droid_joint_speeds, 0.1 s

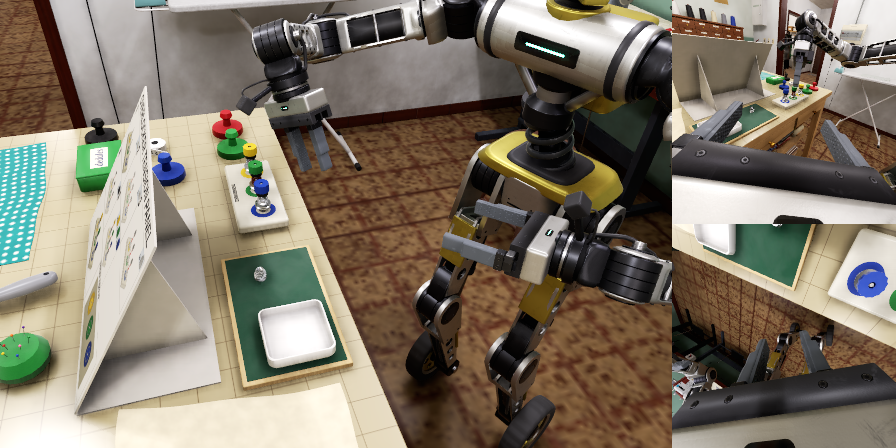R joints 66 46 -52 94 -85 95 37, 468 -180 149, -4 43 -90, 11 -90 -43, 44. L joints 12 29 -1 111 -75 68 -64, 434 121 181, 27 -96 -7, -96 -25 -14, 110. Torso joints 447. Base. Camera 973 441 656, -52 -58 -63, -75 66 2

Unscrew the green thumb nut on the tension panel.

[0.18, 0.06, -0.15, -0.11, -0.29, 0.24, 0.35, 0.60, 0.00, 0.00, 0.00, 0.00, 0.00, 0.00, 0.00, 0.00, 0.000, 0.000, 0.000, 0.00]
